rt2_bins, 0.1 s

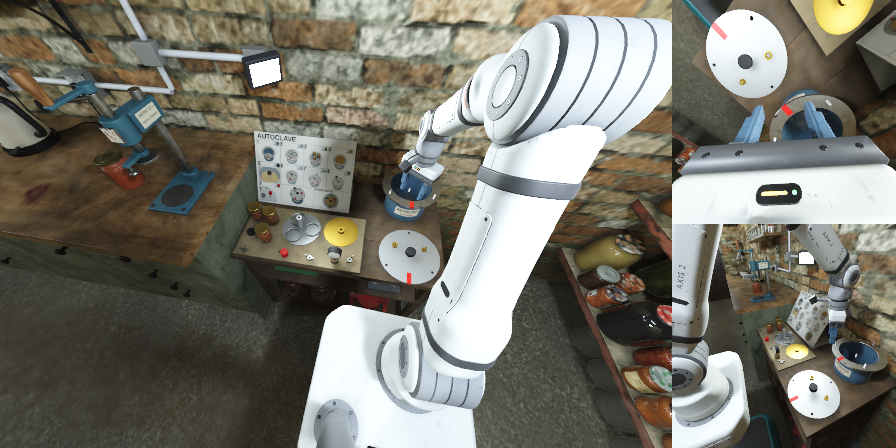R 549 27 253, -1 0 -100, 57 82 0, 55. Camera -5 165 789, 57 12 -82, 21 -98 0

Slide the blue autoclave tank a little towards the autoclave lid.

0 136 123 117 128 127 93 127
